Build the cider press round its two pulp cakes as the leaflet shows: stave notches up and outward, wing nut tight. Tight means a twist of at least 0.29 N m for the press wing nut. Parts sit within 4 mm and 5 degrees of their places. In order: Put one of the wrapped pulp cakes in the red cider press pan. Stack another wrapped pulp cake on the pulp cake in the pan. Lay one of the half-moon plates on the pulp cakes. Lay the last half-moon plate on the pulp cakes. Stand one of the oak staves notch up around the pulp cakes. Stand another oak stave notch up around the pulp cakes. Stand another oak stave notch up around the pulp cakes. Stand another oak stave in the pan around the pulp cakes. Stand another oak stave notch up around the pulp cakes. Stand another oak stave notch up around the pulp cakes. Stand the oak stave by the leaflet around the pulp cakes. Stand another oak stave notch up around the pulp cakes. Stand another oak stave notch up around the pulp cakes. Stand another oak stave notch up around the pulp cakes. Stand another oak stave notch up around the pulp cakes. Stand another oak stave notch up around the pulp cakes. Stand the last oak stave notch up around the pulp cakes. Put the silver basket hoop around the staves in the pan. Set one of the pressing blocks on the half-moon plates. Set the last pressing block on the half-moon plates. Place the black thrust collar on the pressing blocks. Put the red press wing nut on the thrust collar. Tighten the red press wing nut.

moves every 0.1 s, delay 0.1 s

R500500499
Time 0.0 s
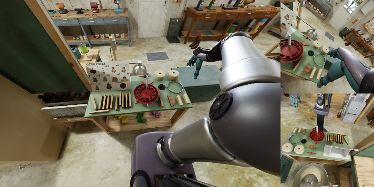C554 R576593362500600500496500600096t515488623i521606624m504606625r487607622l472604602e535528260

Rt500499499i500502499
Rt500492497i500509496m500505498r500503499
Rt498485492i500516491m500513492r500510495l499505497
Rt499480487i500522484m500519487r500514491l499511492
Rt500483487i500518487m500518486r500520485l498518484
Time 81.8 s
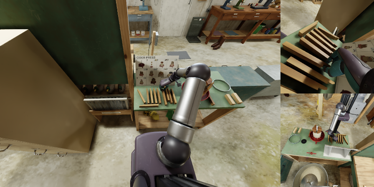C554 R554683396500600500400500495000t515537624i516556625m506544567r490540559l479540554e566575334

R502446476t501508498m500500497r500501498
R502442465m500501498r500501498
R502441454
R503441448500501500500m500501499r499501499l500501499
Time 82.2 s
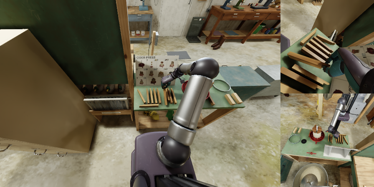C554 R554664388500600500400500495000t515536624i516556625m506544564r490541557l479541552e564558322

R507440452499508502500
R513439461498516504500e489459450
R527442470498525506500
R542448477498531508500
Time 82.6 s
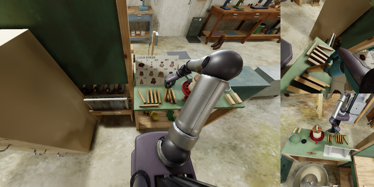C554 R556648375499600500400499501000t515536624i516556625m506545563r490542556l478542551e562547310

R554455480499535509500
R561460481500536509500
R563466481501536509500
R565471480502536508500
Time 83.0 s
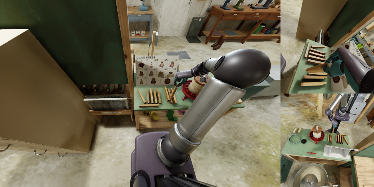C554 R571632369490600501407491536000t516536624i516555625m506545563r490542556l478542551e562540297

R568478479502537508500i501493498r500501500
R570484479503537508500
R571491478504537508500
R571495478505536507500
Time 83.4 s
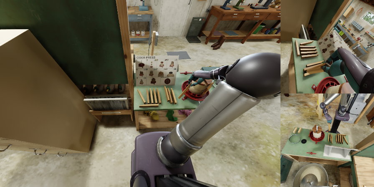C554 R591625363483598508430482569000t516537624i516555625m506545563r490543556l478542551e565538290

R570499477506536506500
R568500478506535505500
R564500479506533504500
R559501482506531503500
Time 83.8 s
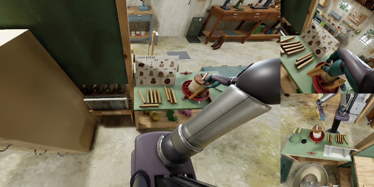C554 R616624357482596523468472591000t516538624i516554625m506545563r490543556l478542551e571539285

R552503486506527503500
R544505490505523502500
R532509497503516501500
R521512504502509500500e511508508
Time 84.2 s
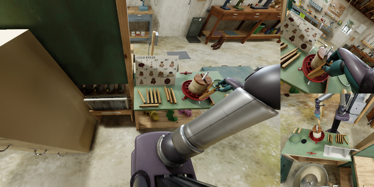C554 R633625353486593533496466594000t516539624i516554625m506545563r490543556l478542551e575541284

R510513508
R503511509
R499506506t500506498i501494498
hold
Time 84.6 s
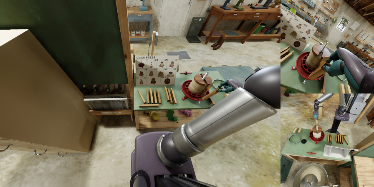C554 R637628355488593535501465594000t516540623i516553625m506545563r490543556l478542551e577542286

hold
Rt501506498
hold
hold
